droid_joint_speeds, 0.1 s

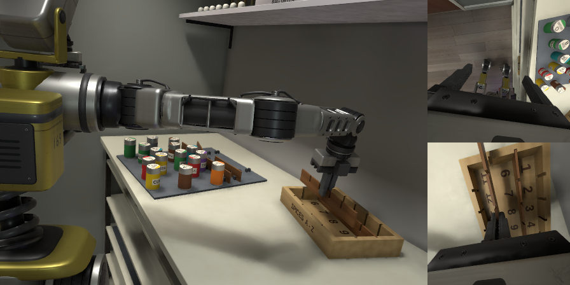R joints 81 122 -90 68 -74 79 -60, 95 -729 98, 18 1 -98, 6 -100 0, 4. L joints 117 20 -91 92 -64 97 -106, 402 37 271, 0 0 -100, 0 -100 0, 110. Torso joints 392. Base. Camera -685 -275 444, 95 -16 -27, -14 -99 10

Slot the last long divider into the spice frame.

[-0.04, 0.00, -0.01, -0.14, 0.05, 0.03, -0.05, 1.00, 0.01, 0.00, 0.01, -0.01, 0.01, 0.01, -0.01, 0.00, -0.008, 0.000, 0.000, 0.00]
